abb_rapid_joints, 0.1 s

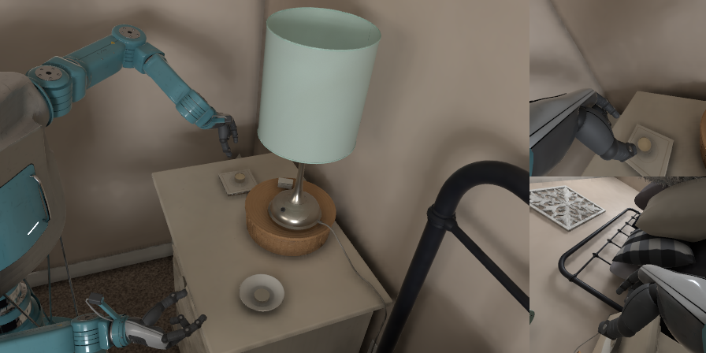R joints 26 6 -52 76 -110 -31 -135, 547 58 875, 47 85 24, 88 -48 0, 40, tips 15 9 124, 15 84 125, 6 44 75. L joints 86 97 -93 121 -138 88 -42, 382 579 918, 32 9 -94, 19 -98 -3, 37, tips 16 -11 124, 15 -82 125, 6 -43 74. Torso joints 267. Camera 871 -460 1702, -27 74 -61, 92 40 8
T_ROB_R: MoveAbsJ [25.6,6.4,-52.4,76.5,-109.9,-31.0,-135.1], vmax, fine, tool0;
T_ROB_R: g_MoveTo 39.7;
T_ROB_R: Set_thumb [15.2,9.1,124.3];
T_ROB_R: Set_index [14.9,84.0,125.5];
T_ROB_R: Set_middle [6.4,43.7,74.6];
T_ROB_L: MoveAbsJ [86.0,97.0,-92.6,121.1,-138.4,87.7,-41.8], vmax, fine, tool0;
T_ROB_L: g_MoveTo 36.7;
T_ROB_L: Set_thumb [15.6,-11.2,124.3];
T_ROB_L: Set_index [14.9,-82.4,125.1];
T_ROB_L: Set_middle [6.5,-43.3,74.0];
Set_torso [267.0];

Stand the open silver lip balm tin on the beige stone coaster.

Stop;
